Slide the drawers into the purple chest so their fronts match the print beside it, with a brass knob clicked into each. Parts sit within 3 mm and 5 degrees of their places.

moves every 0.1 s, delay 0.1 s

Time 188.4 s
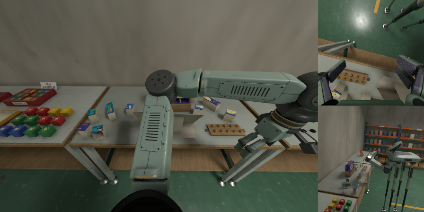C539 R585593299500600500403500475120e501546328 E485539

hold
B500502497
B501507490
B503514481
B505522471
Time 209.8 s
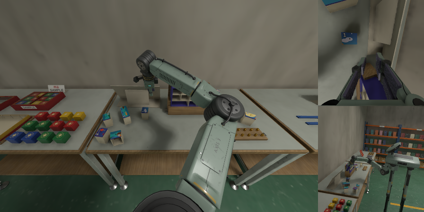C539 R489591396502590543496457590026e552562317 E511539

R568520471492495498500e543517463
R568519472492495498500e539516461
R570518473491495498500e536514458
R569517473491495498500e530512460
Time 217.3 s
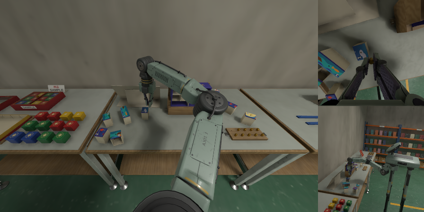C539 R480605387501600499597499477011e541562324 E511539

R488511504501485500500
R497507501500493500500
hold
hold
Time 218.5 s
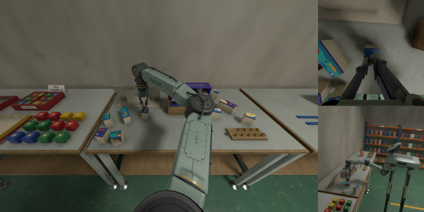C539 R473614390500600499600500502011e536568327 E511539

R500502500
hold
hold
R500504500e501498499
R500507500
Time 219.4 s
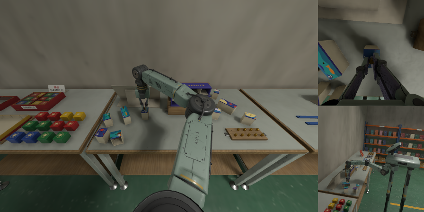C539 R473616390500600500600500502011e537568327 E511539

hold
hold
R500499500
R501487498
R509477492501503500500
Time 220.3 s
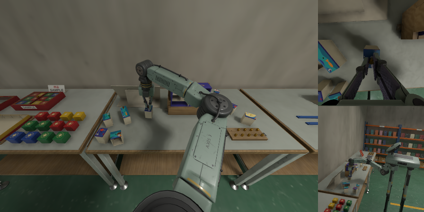C539 R483607383500600508599501486011e546563321 E511539

R556497476528533506500
R556498480531532509500e563511430
R556499483532531512500e555520426
R557498485533528515500e548535421
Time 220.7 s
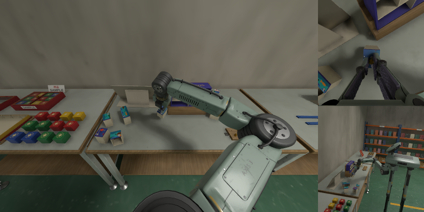C539 R506606374503588547582524449011e573565296 E511539

R558498487533525517500
R558498489533521520500
R558498491533517522500
R559496493534513524500
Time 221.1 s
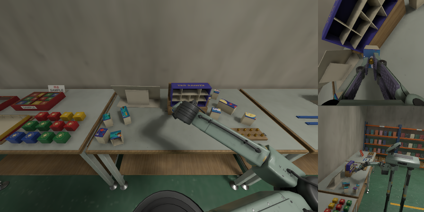C539 R529605368505559581551568447011e589585262 E511539

R560496495534510526500
R555496500533506526500e456589433
R546497506529503523500
R529499510521501516500
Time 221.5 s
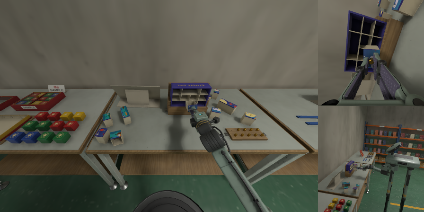C539 R552603367502517598516597483011e579623229 E511539

R514500511513500508500
R504500508507499503500
hold
hold
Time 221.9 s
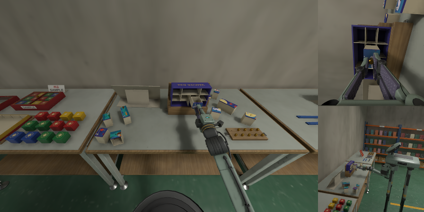C539 R558603371500500600505600500011e569636226 E511539

hold
R500499505500501499500
R501498509500502499500
R501499510
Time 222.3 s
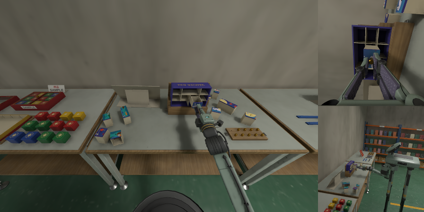C539 R558603372501500600506600500011e569637228 E511539

R500499509
hold
R500500502
hold
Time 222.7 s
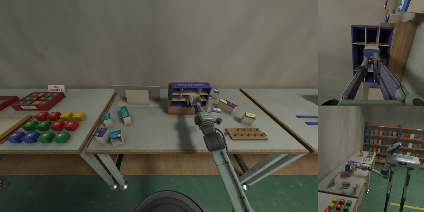C539 R558602375502500600506600500011e569638231 E511539

hold
R501500509
R501500518
R500500524
R499500526
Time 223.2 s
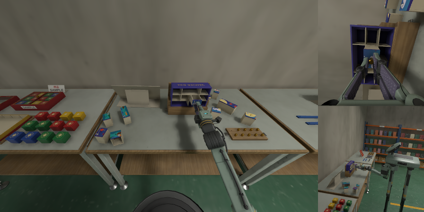C539 R558602378502500600506600500011e570637235 E511539

R499500526
R500500523
R500500517
R500500512
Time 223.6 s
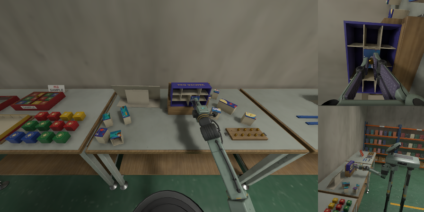C539 R558602390502500600506600500011e571637247 E511539

R500500506
hold
hold
R500500502
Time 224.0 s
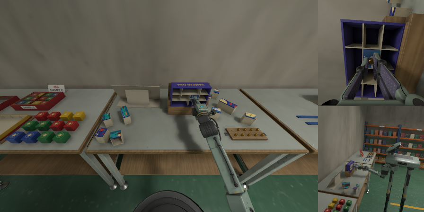C539 R558602392502500600506600500011e571637248 E511539

R500500503
hold
hold
R500500502500500500515
R500500500
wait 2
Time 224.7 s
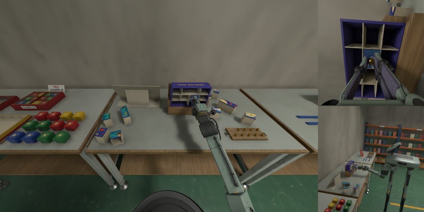C539 R558602392502500600506600500020e571637248 E511539

hold
hold
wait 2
R500500490
R500500481499500501500
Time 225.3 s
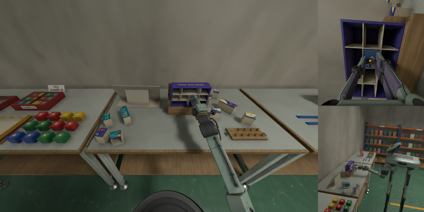C539 R558602392502500600506600500026e571637248 E511539

R503502473497501505500
R507506471493501511500
R515512467485503520500
R522516465479505528500
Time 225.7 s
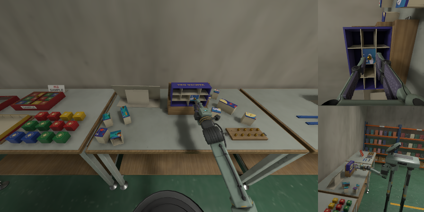C539 R560604380503507600495600493026e571637239 E511539

R529519466474508533500
R533520470471511534500
R537519474470515533500
R540518476469518531500
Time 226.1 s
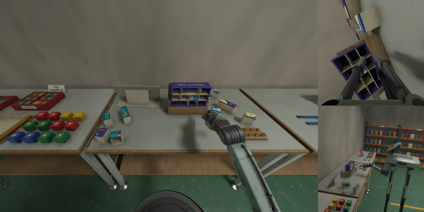C539 R572612367504544590449578464026e577626231 E511539

R542515479470521529500
R544513480469524527500
R545510481469527524500e518451526
R545506481470529520500
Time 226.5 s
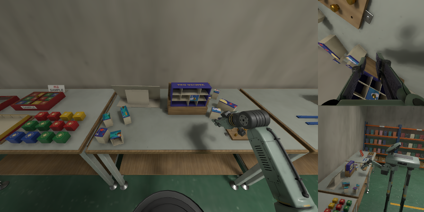C539 R589618358502578563414533462026e585611236 E511539

R545503480470531516500
R542503480470531513500
R536504479472531509500
R528507481475530506500e500465530
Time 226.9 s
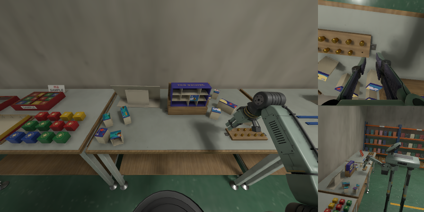C539 R607620350500597524400501496026e590593249 E511539

R517509487481524503500e499468521
R508509493487516500500
R502507497494507499500
hold
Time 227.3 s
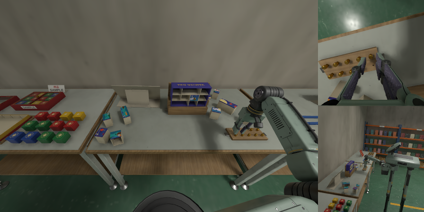C539 R613623345500600500403500526026e590581259 E511539

hold
R500500500500500500500
R500501500
R501507501
R501513501
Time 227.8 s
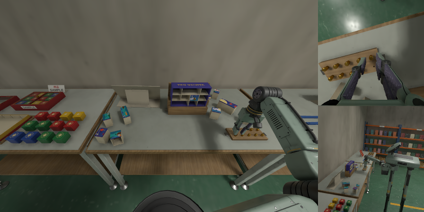C539 R613624344500600500404500527026e590581259 E511539

R500516501
R500514500
R500509500
R500505500
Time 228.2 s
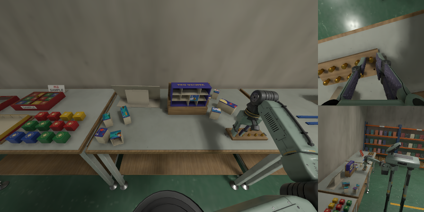C539 R613629345500600500404500527026e590584259 E511539

R500502500
hold
R500500500500500500474
hold
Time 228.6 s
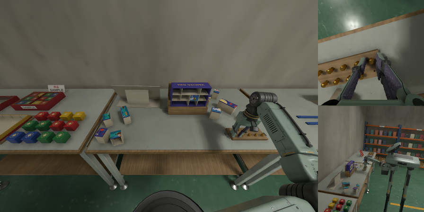C539 R613630345500600500404500527026e590585259 E511539

hold
hold
hold
hold
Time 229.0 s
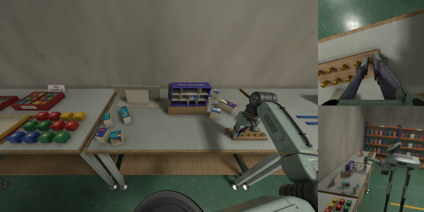C539 R613630345500600500404500527012e590585259 E511539

hold
hold
R500493500
R498485500
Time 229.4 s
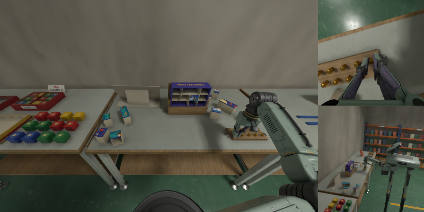C539 R613630345500600500404500527011e590585259 E511539

R487475500500499500500e502482497
R472472499500498500500e501472493
R453474498500497500500e501471489
R440482498500495501500e500474490
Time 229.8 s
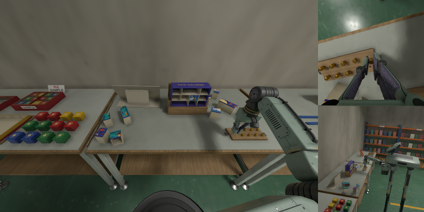C539 R608622345500600500403500525011e590578258 E511539

R432488498500493501500e499481495
R431492497499492501500e499491499
R430493497500492501500e499497505
R430493498500492501500e498497512
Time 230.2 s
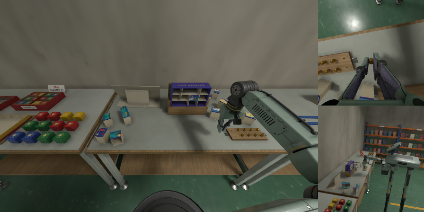C539 R582616344501600500401501517011e590571255 E511539

R429494498499492501500e497496517
R428494498499491501500e495494523
R428494497500491501500e493493527
R429494497500491501500e491494532
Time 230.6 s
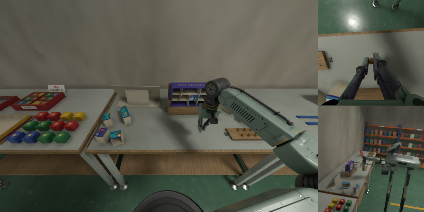C539 R549613343501600500400501503011e588567264 E511539

R429495498500491501500e488493537
R429495498500492501500e485491540
R430495498500492501500e480488543
R430494498500491501500e476489546
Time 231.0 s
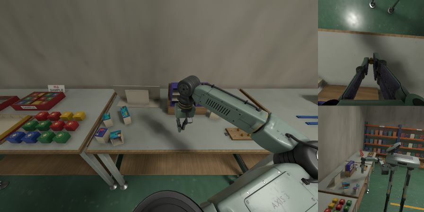C539 R521611342501600500400501492011e582563280 E511539

R428494498500491501500e470489549
R430494498500492501500e466489548
R430494498500492501500e461488547
R429494499500491501500e456488546
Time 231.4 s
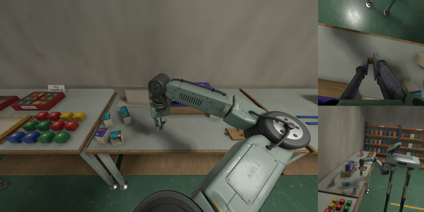C539 R495609341501600500402501481011e572559296 E511539

R429495499500491501500e451490544
R430495498500492501500e448490540
R431495499500492501500e445497538
R430496499500492501500e441502536
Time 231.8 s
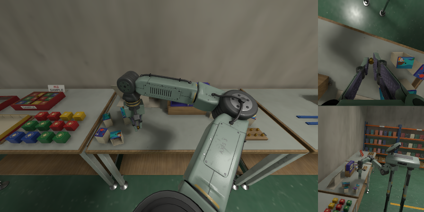C539 R467607341501600499405500469011e552554314 E511539

R437501500500493501500
R448504500501494501500
R466508501501495501500
R483510501
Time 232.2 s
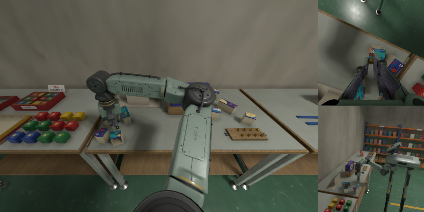C539 R441607340500600499409500459011e529555327 E511539

R494508501
hold
R500500500
hold
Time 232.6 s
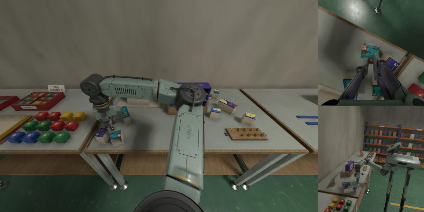C539 R436610341500600500410500457011e525557328 E511539

R501500500
R505503497
R508507493
R506510494
R502510498
